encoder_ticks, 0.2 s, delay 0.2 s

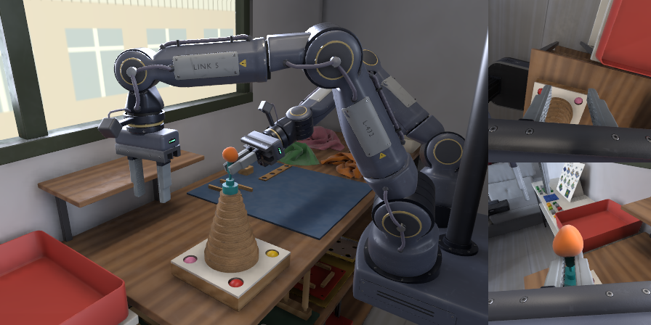R joints -17 53 42 98 33 -11 102, 432 287 288, 31 88 -35, 94 -34 -1, 12. L joints 13 22 -26 62 -7 86 -117, 433 522 309, 0 0 -100, 99 16 0, 50. Torso joints 497. Base. Camera -85 923 591, 57 -75 -34, -80 -60 0
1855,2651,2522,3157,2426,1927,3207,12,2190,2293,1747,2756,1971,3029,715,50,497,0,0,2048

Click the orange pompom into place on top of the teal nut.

1872,2676,2539,3164,2405,1909,3203,0,2191,2295,1747,2754,1971,3030,714,50,497,0,0,2048
